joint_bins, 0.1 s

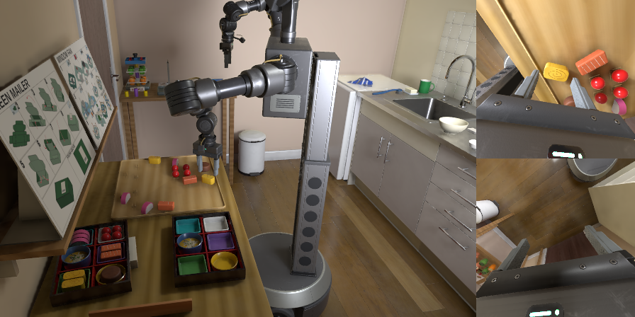R joints -9 127 12 122 -69 30 135, 364 -483 348, 0 0 -100, 0 100 0, 110. L joints 87 41 -117 136 -70 -22 72, 338 270 62, 0 0 -100, 95 -32 0, 63. Torso joints 819. Base. Camera 79 1567 753, 9 -90 -43, -99 -11 2

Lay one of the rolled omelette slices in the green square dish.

128 128 128 128 128 128 128 255 124 127 128 125 129 126 124 145 128 128 128 128
